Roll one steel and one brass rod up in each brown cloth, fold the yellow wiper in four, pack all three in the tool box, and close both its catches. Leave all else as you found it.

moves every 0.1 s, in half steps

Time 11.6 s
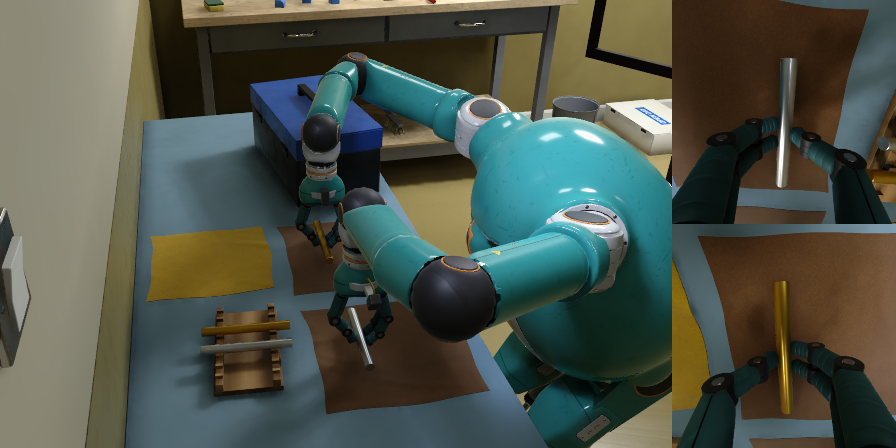C531 R493688554500600500598500520011t500486645i512514646m488514646e510625626 L509688477500600500402500481010t500515645i512487647m488487647e532617407

hold
hold
R500502500 L500504500
R500506500 L500508500
R502512499 L500512500
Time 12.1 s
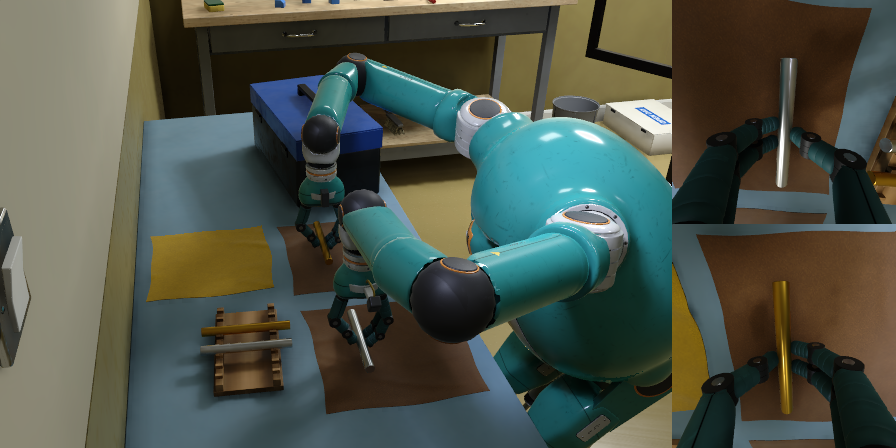C531 R493689554500600500598500520011t500486645i512514646m488514646e510626626 L509689477500600500402500481010t500515645i512487647m488487647e532618407

R502516499 L500514500
R500516500 L500516500
R500514500t500513495m500487495 L500516500
R500512500 L500512500
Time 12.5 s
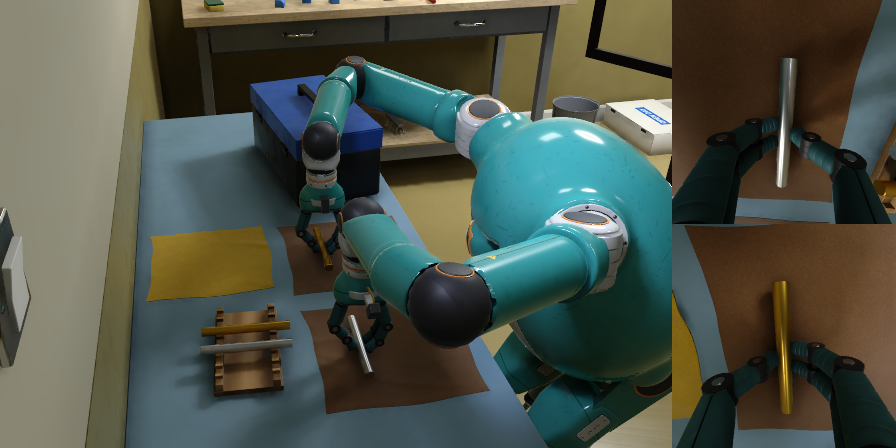C531 R493692553500600500598500520011t500486645i512514646m488514646e509627626 L509692477500600500402500481010t500515645i512487647m488487647e531619407

R500508500 L500506500
Rt500516493i500488495m500488495
L500500500
hold
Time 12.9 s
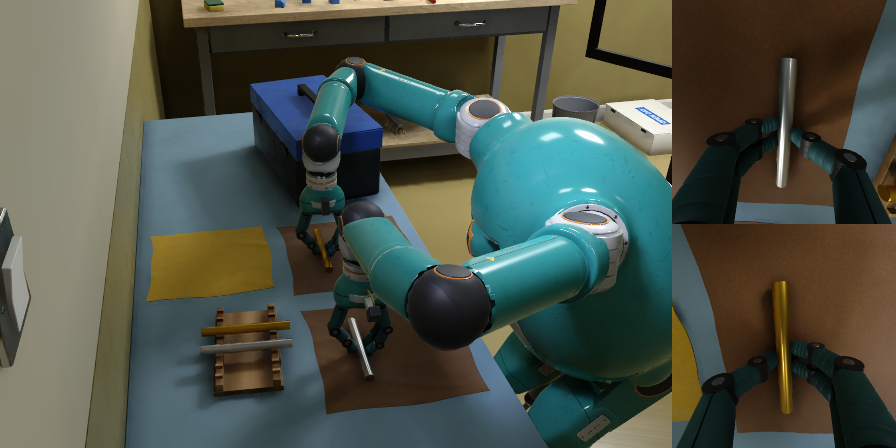C531 R493693553500600500598500520011t500486645i512514646m488514646e509628626 L509693477500600500402500481010t500515645i512487647m488487647e531620407

hold
hold
R500500500 L500500500
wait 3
Rt500513494i500490496m500490496 L500502500t500486494i500512495m500511495
Rt500505497i500497498m500497498 Lt500495497i500503497m500503497
Rt500495500i500505500m500505500 Lt500504499i500494499m500494499
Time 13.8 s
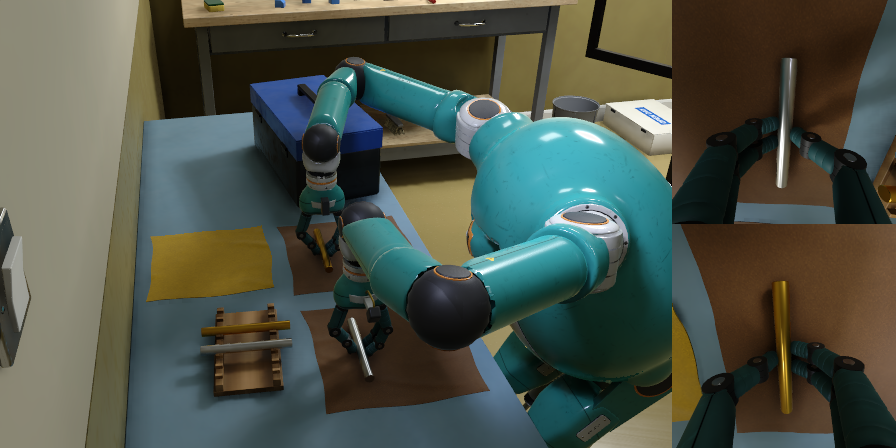C531 R493693553500600500598500520011t500486645i512514646m488514646e509628626 L509694477500600500402500481011t500515645i512487647m488487647e531620407

Rt500491500i500507500m500508500 Lt500508500i500491500m500491500
Rt500491501i500508501m500508501 Lt500508501i500491501m500491501
Rt500492501i500505501m500505501 Li500495501m500494501
Rt500496501 Li500497500
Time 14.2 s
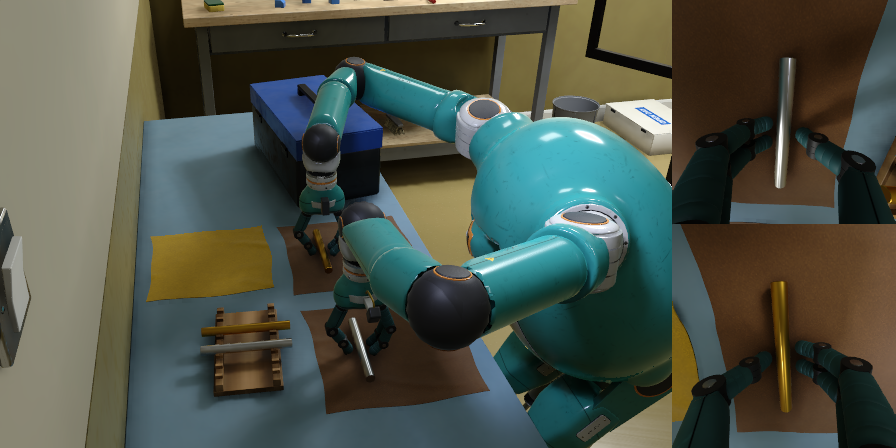C531 R493693553500600500598500520026t500477645i512521646m488521646e509628626 L509694477500600500402500481026t500522645i512479646m488479646e531620407

Rt500499500 Li500498500
Ri500502500 Li500498500m500498500
Rt500501500m500502500 Li500499500
Li500501500
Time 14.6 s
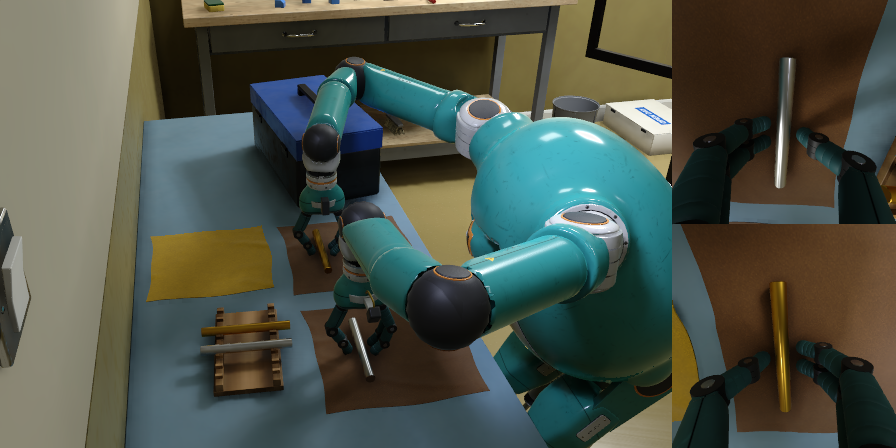C531 R493693553500600500598500520028t500477645i512522646m488521646e509628626 L509694477500600500402500481028t500522645i512478646m488478646e531620407

Li500501500
hold
R500500500 L500498500
R500496500t500501500i500499500 L500490500
R500492500 L500478500m500501500
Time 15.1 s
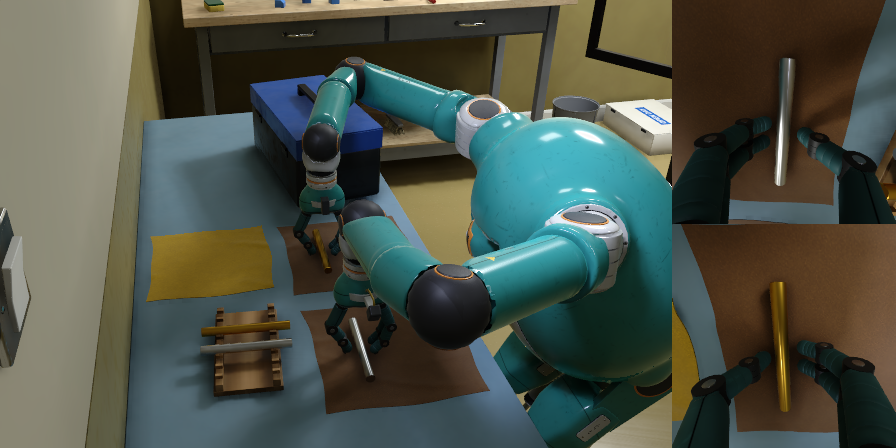C531 R493692553500600500598500520028t500477646i512522646m488523646e509628626 L509692477500600500402500481028t500523646i512479646m488477646e531620407

R500486500m500499500 L500468500t500499500
R500482500 L500460500
R500476500 L498452501
R500472500 L492452501500508500500e508472504
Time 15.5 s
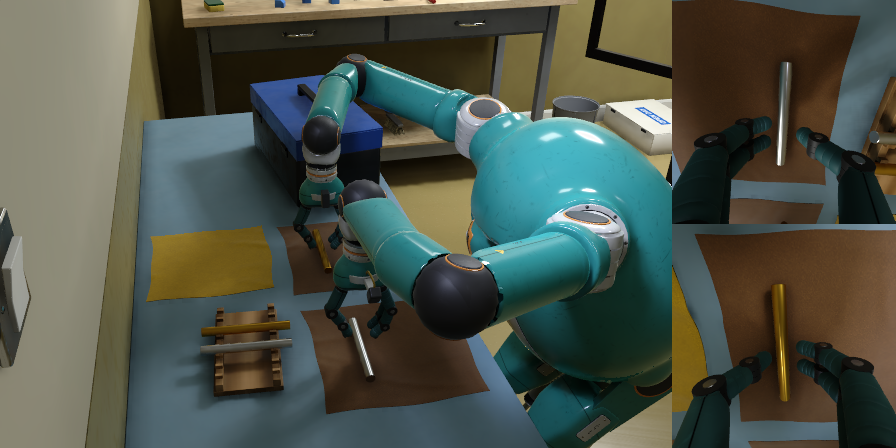C531 R493688554500600500598500520027t500478645i512521646m488522646e510626626 L509683477500600500402500482027t500522646i512479646m488478646e533616407

R500470500 L480464503500518500500
R500468500 L469478502500526500500
R497466499500502500500e504478499 L461486503500534500500
R497472497500504500500 L459490503500538500500
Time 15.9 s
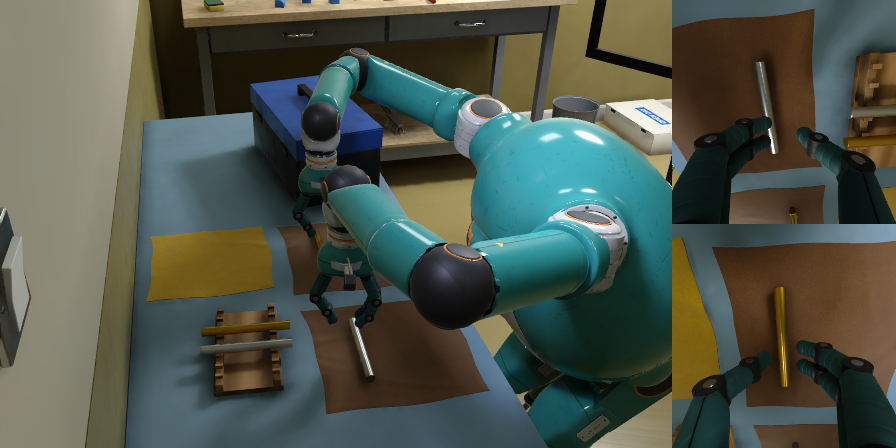C531 R493681553500600500598500519027t500478645i512521646m488522646e510623626 L502678478500600500400500503027t500522646i512479646m488478646e532614408

R496478495500508500500 L457490504500538500500
R494486496500512500500 L456490502498538501500
R492492494500514500500 L456488502498538501500
R491496492500516500500 L456488502500538500500
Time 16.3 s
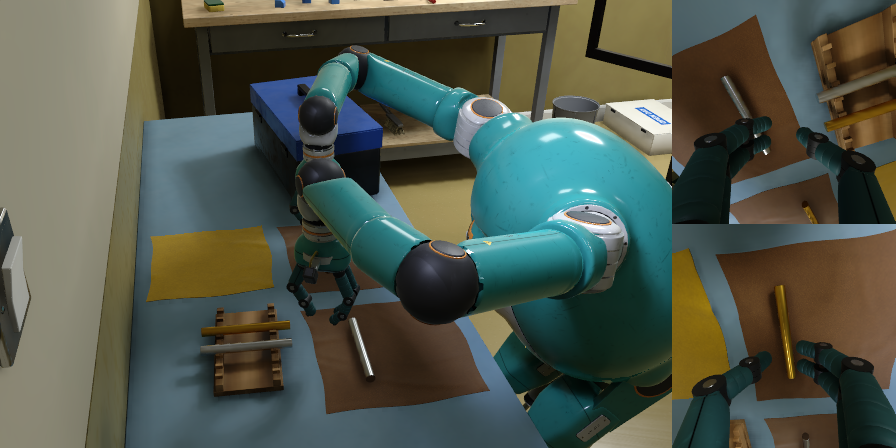C531 R491678552500600500599500510027t500478645i512521646m488522646e510621625 L493676478501600500405501531027t500522646i512479646m488478646e528615412

R491498492500516500500 L457490504501538502500
R491498492500516500500 L457492504501538502500
R492496494500516500500 L460492505500538500500
R492496494500516500500 L460494505500538500500e486500520
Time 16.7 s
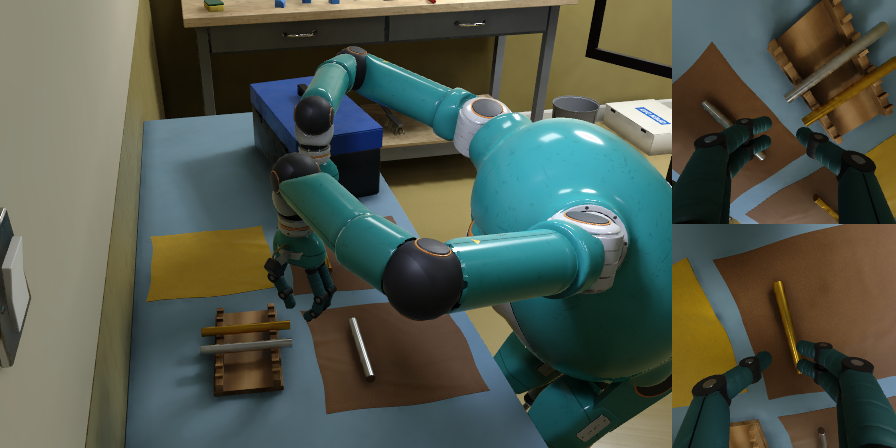C531 R490678551500600500600500498027t500478645i512521646m488522646e509621623 L484674479501600500418501557027t500522646i512479646m488478646e525617416

R491496492500516500500 L461498505501538502500e484500522
R491496492500516500500 L462498507501538502500
R491496492500516500500 L464500506500538500500
R491498492500516500500 L464500506500538500500
